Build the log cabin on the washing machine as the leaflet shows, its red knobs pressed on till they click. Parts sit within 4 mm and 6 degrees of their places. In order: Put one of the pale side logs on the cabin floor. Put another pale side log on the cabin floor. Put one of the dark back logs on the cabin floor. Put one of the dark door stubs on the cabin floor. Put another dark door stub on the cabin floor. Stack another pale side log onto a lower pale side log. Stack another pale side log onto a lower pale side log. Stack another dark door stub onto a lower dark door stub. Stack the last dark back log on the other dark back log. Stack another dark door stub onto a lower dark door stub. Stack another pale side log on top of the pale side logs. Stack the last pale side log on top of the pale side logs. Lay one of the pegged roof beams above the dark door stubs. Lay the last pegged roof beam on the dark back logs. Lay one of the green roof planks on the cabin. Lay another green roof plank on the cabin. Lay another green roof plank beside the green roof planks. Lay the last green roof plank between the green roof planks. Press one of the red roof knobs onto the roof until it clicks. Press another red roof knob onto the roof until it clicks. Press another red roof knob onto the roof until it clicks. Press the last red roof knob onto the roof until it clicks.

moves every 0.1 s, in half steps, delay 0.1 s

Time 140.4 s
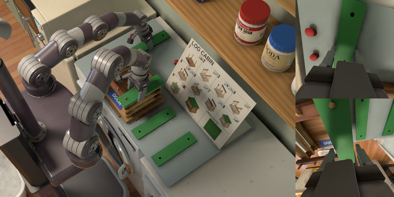C559 R477878481486599491556501417068e458772445 L489917582515598511557501418057e435829533

R500464497 L499458496
R506458488 L495422493
R513464474500500497500 L490396485
R532476445502500496500 L485380476
R553490419504500495500 L479376466
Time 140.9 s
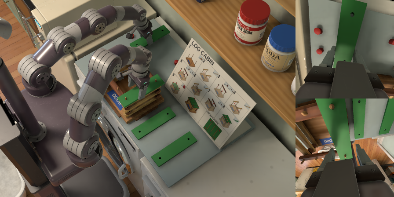C559 R478872480486599492556501417068e457768441 L488907581515598511557501418057e434815532

R567516401504500492500 L472378456
R571538396506500491500 L468382447
R568554398504500492500 L463388440
R566564402503500490500 L457392435
R564570406503500490500 L450400430
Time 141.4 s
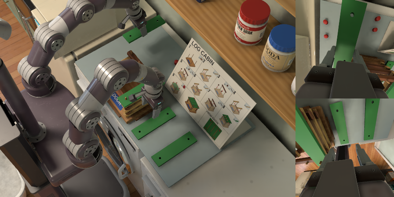C559 R493875459492600496556502417068e464767430 L482877571515598512557501418057e426786522

R560576409503500490500 L446406423
R557582414503500490500 L444414417
R551586423503498490500 L441426409
R541578440 L436442403
R528564456501500494500 L432460401
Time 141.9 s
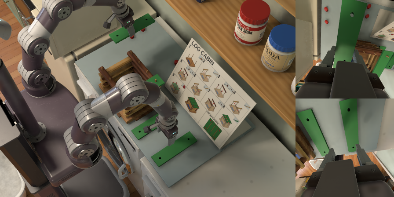C559 R510897434498600500556501417068e481778422 L468851549515598512557501418057e410764505

R514546478 L433494405
R501532492 L437530415
R500516500 L452566436
L467590457
L483586475
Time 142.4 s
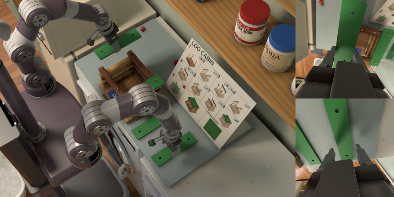C559 R514908428500600501556500417068e488787420 L453854527515598511557501418057e396757492

L492568489
L495546496
L496530498
L497514500
hold
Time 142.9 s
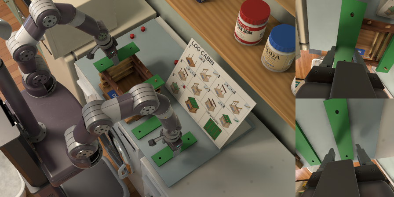C559 R514908428500600500556500417068e488787420 L451870524514598511557500418057e403762495

R497500500
hold
hold
hold
L496498501
R496498501 L497498502
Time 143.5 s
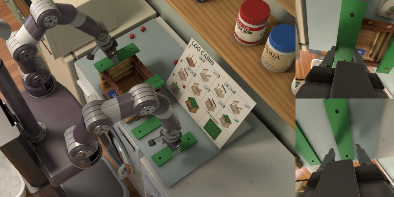C559 R514909428500600500556500417068e488787420 L451871524515598511557500418057e403762495

hold
hold
hold
L497502500
L497506500
L496508501
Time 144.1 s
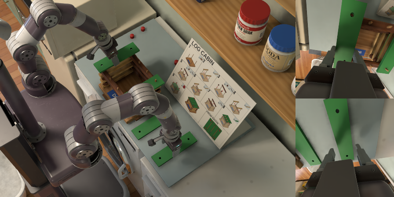C559 R514909429500600500556500417068e488787420 L451871524515598511557500418057e403762495

L497510500
L496510498
L497510500
L497506500
hold
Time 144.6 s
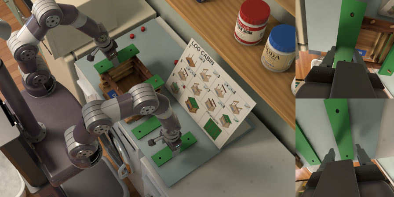C559 R514909429500600500556500417068e488787420 L450874524515598511557500418057e405763496

hold
hold
L497506500
L497514500
L497516500
L497514500500500500511
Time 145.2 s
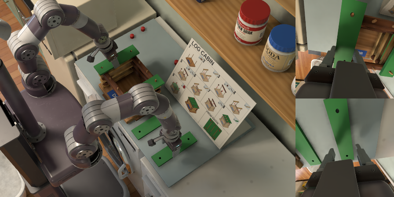C559 R514909428500600500556500417068e488787420 L450876524515598511557500418057e406764497

hold
hold
hold
hold
hold
R498512501 L500484500
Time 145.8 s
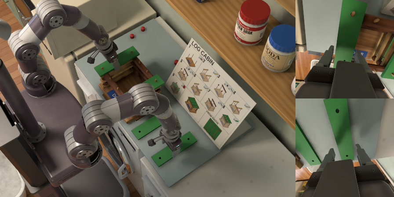C559 R514909428500600500556500417068e488787420 L450878524515598511557500418068e407765498

R498528501 L500470500
R497536500 L497464502
R499536498 L495468511
R499528498 L491476533498500504500
R498520501 L488488560496500508500
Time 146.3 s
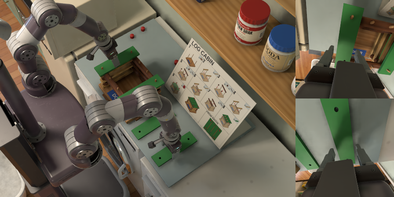C559 R514915429500600500556500417068e491793421 L450872525515598511557500418068e403762496

L483502588492500510500
R498502501500500500460 L479514603491500511500
R500498500500500500460 L479534603492500513500
R497498500500500500460 L482552593494500512500
R499498498502500499490 L485560572497500510500
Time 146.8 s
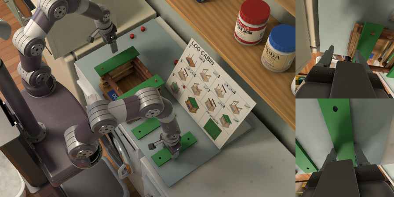C559 R514918429500600500556500417057e492795421 L446874547506600504557500418068e408768510

R499498498500500500490 L488556552499500506500
R499498498500500500490 L491542533500500503500
L495526518
L496512508
hold
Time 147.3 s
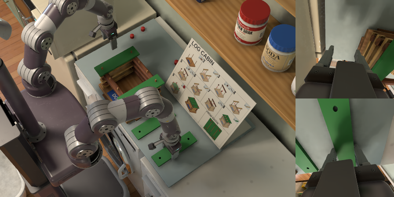C559 R514918429500600500557500418057e492795421 L444886560501600500557500418068e413779523

hold
hold
hold
hold
R499480498
R497458500500500497500
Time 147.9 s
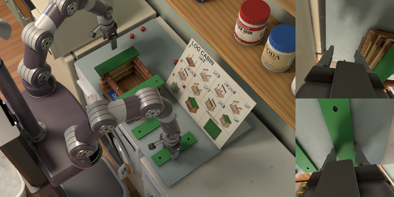C559 R514918429500600500557500417057e492795421 L444887560501600501557500418068e413779523

R495424503501500494500
R494398509503500493500
R489382520503500490500
R484378529506500488500
R476378539508500487500
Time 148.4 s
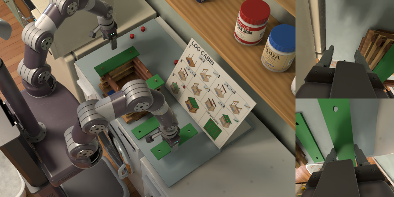C559 R513898431506600502556498417057e481778419 L444887560501600501557500418068e413779523

R469382549508500487500
R464390560509498489500
R458398569511498492500
R451406576513500494500
R446412582512500496500
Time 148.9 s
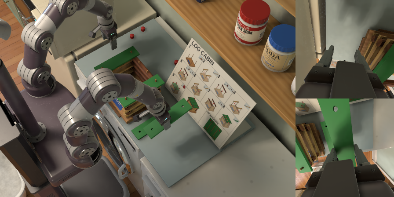C559 R505869444518598510556498417057e456760417 L444887560501600501557500418068e413779523

R440420589511498502500
R436430594509498506500
R433442599507498510500
R429452601504498512500
R426462603499498513500
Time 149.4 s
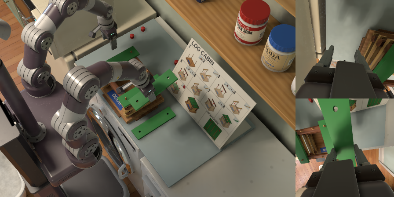C559 R490850467517597517556504418057e442754416 L444887560501600501557500418068e413779523

R423476603498498514500
R423494603495498513500
R425510602492500513500
R429536597488500511500
R435560585487500509500
